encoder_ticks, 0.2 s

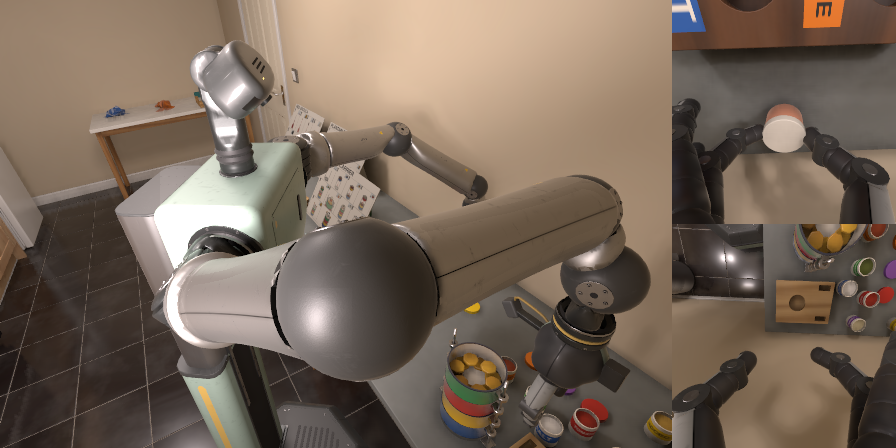R joints 132 34 -128 96 -75 33 102, 555 -248 1155, -1 0 -100, 74 68 0, 52, tips 0 -36 145, 23 99 132, 0 34 147, -23 100 132. L joints 87 45 -125 62 -51 8 51, 618 479 826, 12 8 -99, -48 88 1, 34, tips 0 27 144, 23 -83 143, 0 -25 146, -23 -86 141. Torso joints 797. Base. Camera 336 -572 1665, -16 82 -55, 99 14 -7
3555,2431,588,3141,1199,2422,3213,52,0,-36,145,23,99,132,0,34,147,-23,100,132,3037,2563,628,2751,1470,2135,2630,34,0,27,144,23,-83,143,0,-25,146,-23,-86,141,797,0,0,2048

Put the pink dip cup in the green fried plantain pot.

3554,2432,588,3143,1200,2420,3214,52,0,-36,145,23,103,128,0,34,147,-23,104,128,3096,2586,615,2807,1438,2131,2641,19,0,-5,130,23,-78,145,0,20,120,-23,-81,144,798,0,0,2048
